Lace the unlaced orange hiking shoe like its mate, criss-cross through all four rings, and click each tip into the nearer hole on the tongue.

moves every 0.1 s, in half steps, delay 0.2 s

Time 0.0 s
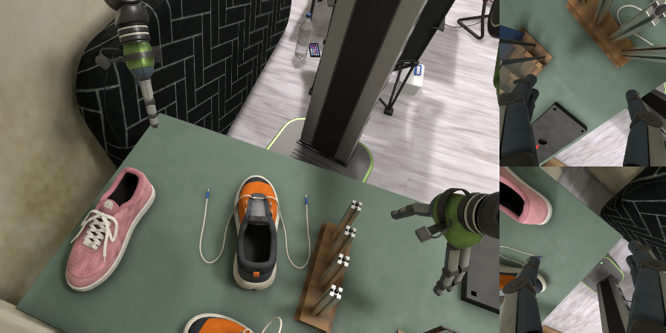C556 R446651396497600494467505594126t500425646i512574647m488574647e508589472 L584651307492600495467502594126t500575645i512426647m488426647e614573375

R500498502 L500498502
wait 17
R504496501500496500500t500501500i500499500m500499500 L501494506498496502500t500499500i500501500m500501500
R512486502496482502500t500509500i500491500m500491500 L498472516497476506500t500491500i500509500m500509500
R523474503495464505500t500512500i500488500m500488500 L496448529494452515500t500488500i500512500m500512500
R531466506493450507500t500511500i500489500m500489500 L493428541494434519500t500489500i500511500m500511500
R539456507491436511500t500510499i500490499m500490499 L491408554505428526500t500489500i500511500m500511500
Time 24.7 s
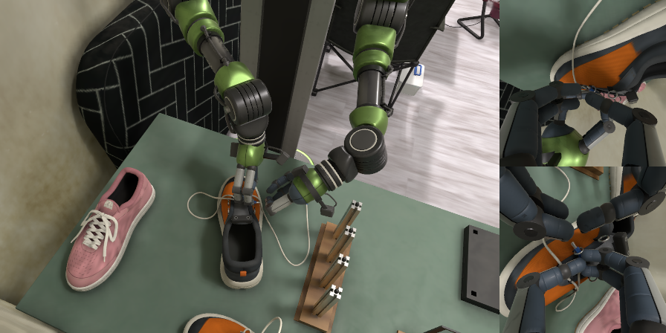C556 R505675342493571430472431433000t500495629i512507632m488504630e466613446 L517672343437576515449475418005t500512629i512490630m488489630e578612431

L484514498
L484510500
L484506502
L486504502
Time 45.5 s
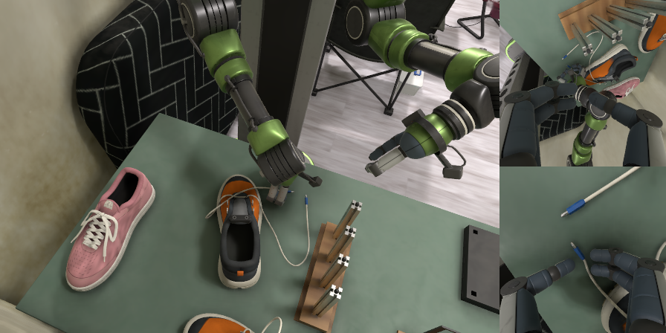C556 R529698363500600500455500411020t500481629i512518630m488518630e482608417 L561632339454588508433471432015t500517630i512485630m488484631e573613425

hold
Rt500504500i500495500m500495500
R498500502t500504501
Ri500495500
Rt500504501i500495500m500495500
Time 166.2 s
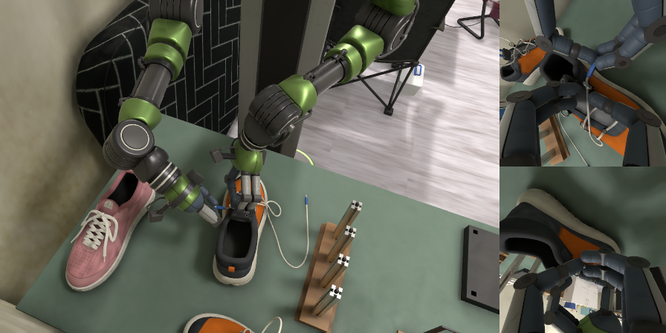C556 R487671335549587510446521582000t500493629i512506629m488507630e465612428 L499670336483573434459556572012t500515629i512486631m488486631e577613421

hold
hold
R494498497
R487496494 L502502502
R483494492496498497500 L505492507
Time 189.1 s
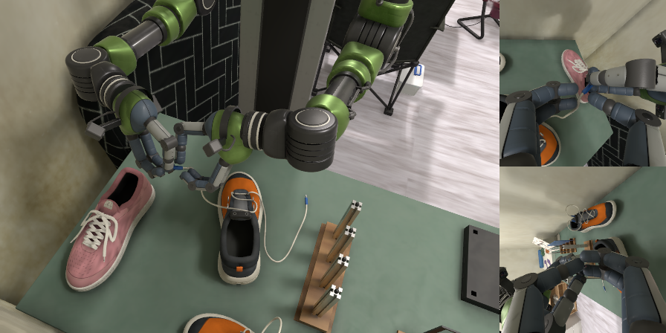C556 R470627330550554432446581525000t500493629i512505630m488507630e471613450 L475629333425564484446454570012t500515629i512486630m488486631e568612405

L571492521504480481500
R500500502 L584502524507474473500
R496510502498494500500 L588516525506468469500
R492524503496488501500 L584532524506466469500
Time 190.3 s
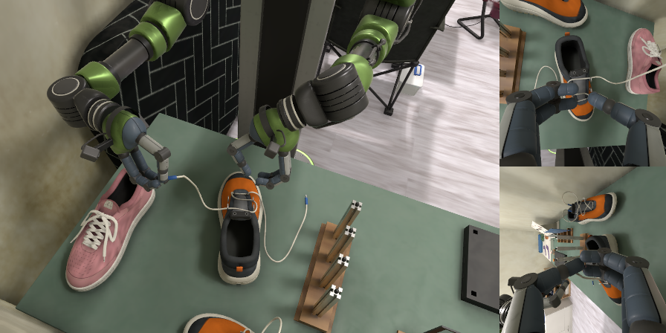C556 R466638331562550440443582510000t500493629i512505630m488507630e466613440 L508648340472589464406483531012t500515629i512486630m488486631e581613429

R490528503 L515568504499490490500
L506560503
L502542502
hold
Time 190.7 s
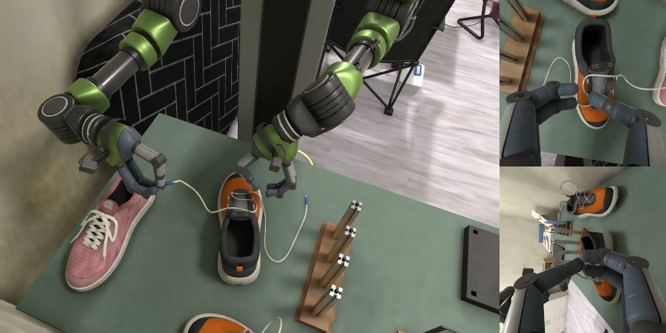C556 R464644331569548445443582501000t500493629i512505630m488507630e461613433 L513661340485591460402493520012t500515629i512486630m488486631e584612432

hold
hold
hold
hold
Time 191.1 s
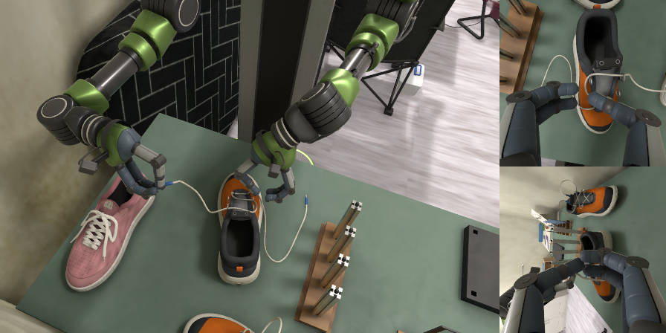C556 R464644331569548446443582501000t500493629i512505630m488507630e461613433 L513665340486590460402493520012t500515629i512486630m488486631e584612432

hold
L501512504501492520500t500499500i500501500m500501500
L499524504503482538500t500495497i500504498m500504498
L501534504505476552500t500498499i500501499m500502499
L500532502505476552500t500494497i500504498m500505498
L500528500503482538500t500501502i500499501m500499501
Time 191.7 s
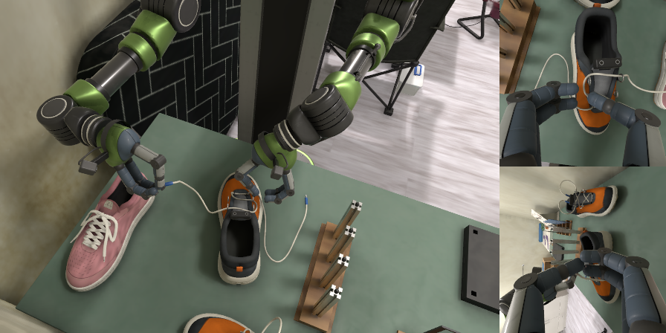C556 R464645331569548446443582501000t500493629i512505630m488507630e461613433 L512667341479589460403484516010t500514629i512487630m488487631e584612434

Rt500501500m500496498 L498522496m500499501
L495518495
L493516495
L493514495
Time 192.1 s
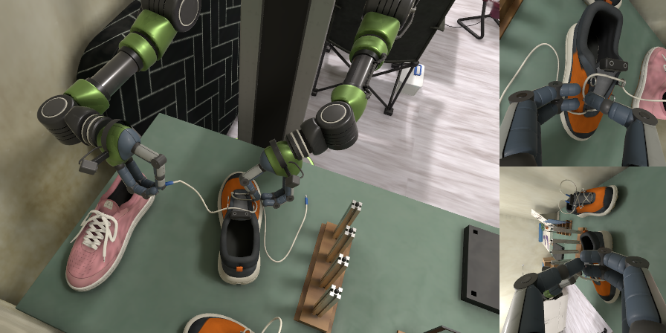C556 R464644331569548446443582501000t500493629i512505630m488507630e461613433 L512672341463583459408461505006t500512629i512488630m488489630e584611438

L496514497
L498510498
hold
hold
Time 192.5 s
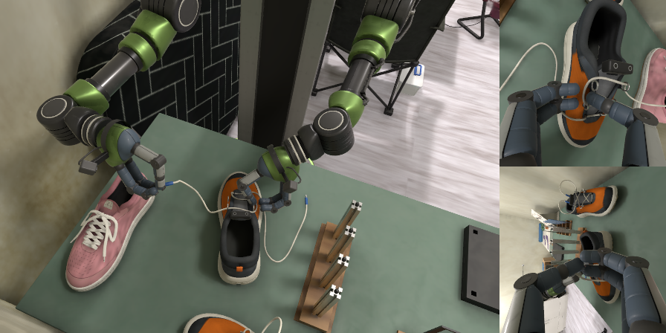C556 R464644331569548446443582501000t500493630i512505630m488506630e461613433 L510675339462583459408460504008t500513630i512488630m488488630e584611436

hold
Lt500501501
hold
Lt500496501i500504500m500505500
L500500502
L498498502i500505500m500505500
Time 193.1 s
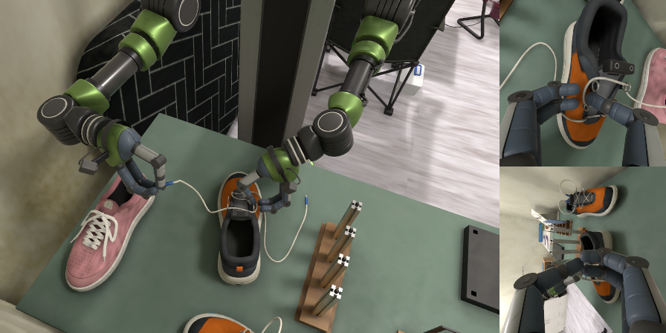C556 R464644331569548446443582501000t500493630i512505630m488506630e461612433 L510675339462583459408460504008t500513629i512487630m488488630e584611436

Lt500496500i500505500m500505500
Lt500495500i500505500m500505500
Li500505500m500505500
Lt500495500i500505500m500506499
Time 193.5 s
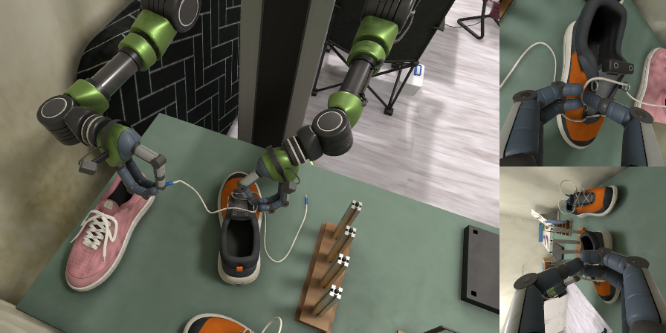C556 R464644331569548446443582501000t500493630i512505630m488506630e461613433 L510675339462583459408460504000t500508629i512492630m488493631e584611436

Lt500499500i500505500m500506499
Lt500498499i500502499m500503498
L500502500t500495497i500503498m500505497
Li500503497
L500500500
hold
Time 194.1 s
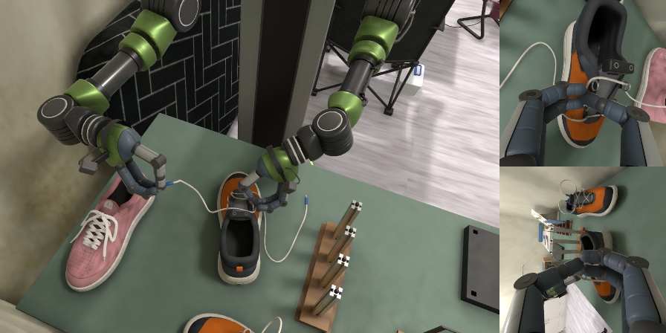C556 R464644331569548446443582501000t500493630i512505630m488506630e461613433 L510675339462583459408460504000t500505630i512496631m488495632e584611436

hold
L502494500
L504490499498502500500
L506486499494502499500
L506486501490504497500
L504484503481506496500
L502484504475508493500t500496498i500503499m500504498
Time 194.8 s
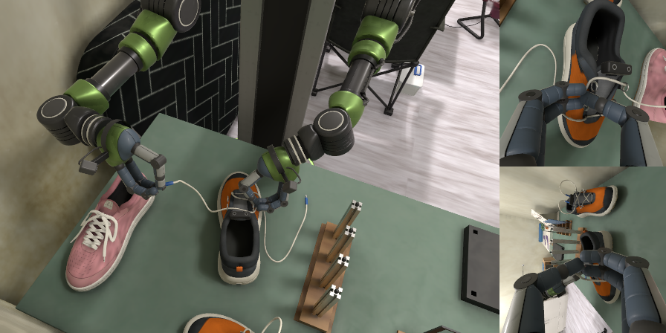C556 R464644331569548446443582501000t500493630i512505630m488506630e461613433 L510674339462583458408461505000t500505630i512496631m488495632e584611436

L502482504471510492500
L502484502471510492500
Rt500503499 L502488502i500503498
L500492502490504497500
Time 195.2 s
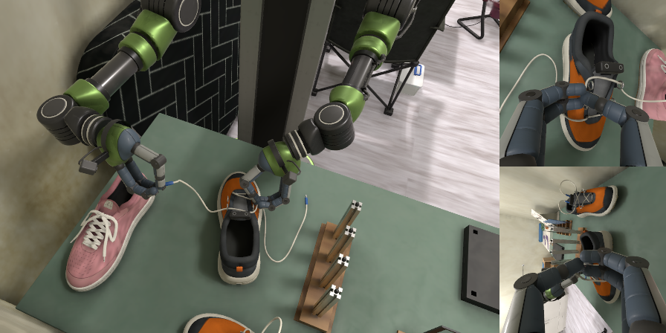C556 R464644331569548446443582501000t500493630i512505630m488506630e461613433 L511671339463578449407465514000t500505630i512496631m488495632e585611439

Lm500504497
hold
hold
hold
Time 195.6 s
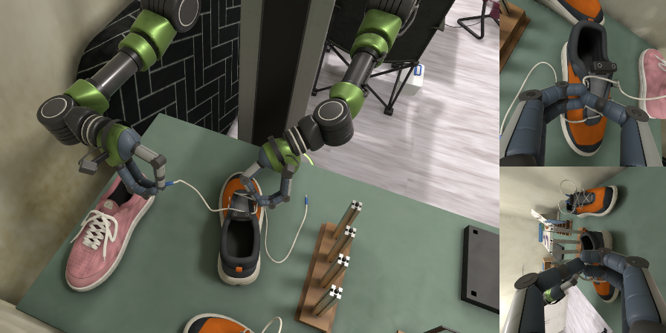C556 R464644331569548446443582501000t500493630i512505630m488506630e461613433 L511670339463574444407469520000t500505630i512496631m488495632e587610440

hold
hold
hold
L501496504493522491500t500496497
L497494506488544481500
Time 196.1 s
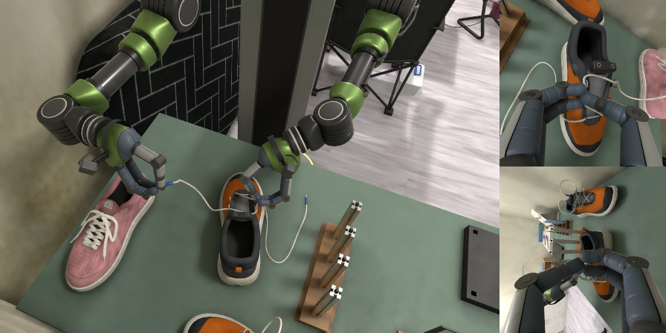C556 R464644331569548446443582501000t500493630i512505630m488506630e461613433 L511670339463574444407469520000t500505630i512496631m488495632e587610440

L495494509485556478500m500505497
L491494511487556479500
L489496511492550483500
L487496510494546485500
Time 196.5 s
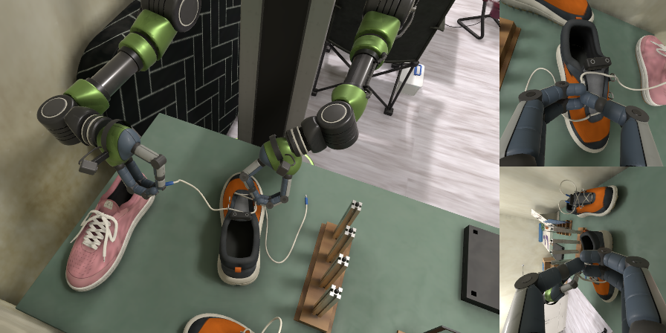C556 R464644331569548446443582501000t500493630i512505630m488506630e461613433 L510669339459574447411478539000t500505630i512496631m488495632e584611438

L487498508494542487500
L487500508496540488500
L487502506497532490500
L486504504499526492500
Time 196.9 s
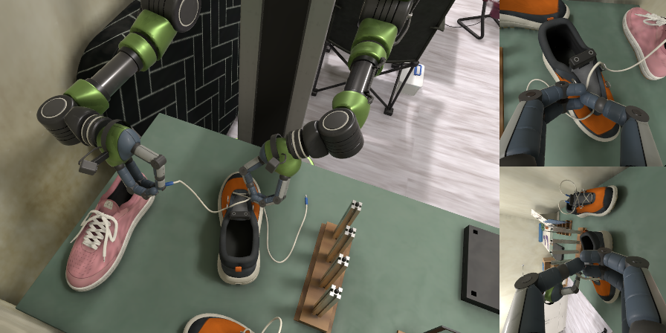C556 R464644331569548446443582501000t500493630i512505630m488506630e461613433 L508669341452576456424489564000t500505630i512496631m488495632e581612433

L484506500499522494500
L486508500499520494500
L490504501
hold
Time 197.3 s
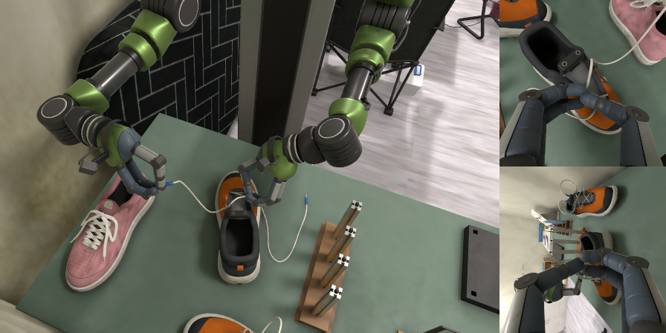C556 R464644331569548446443582501000t500493630i512505630m488506630e461613433 L505669342449578463435493576000t500505630i512496631m488496632e579613427

L496502502502502498500
hold
hold
hold
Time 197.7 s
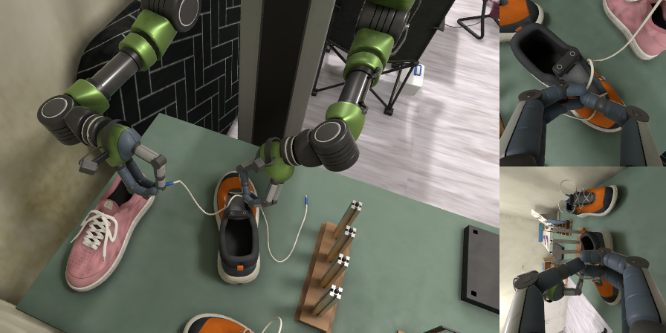C556 R464644331569548446443582501000t500493630i512505630m488506630e461612433 L504670342448578466440495580000t500505630i512496631m488496632e578613425

R491492495500496500500 L502502504
R485484490500490502500 L504502503t500499498i500500499m500501498
R478480485500488502500t500502499m500498499 L507504505t500504500i500496500m500496499
R478478485500488502500t500501499 L509502505t500507500i500492500m500493499
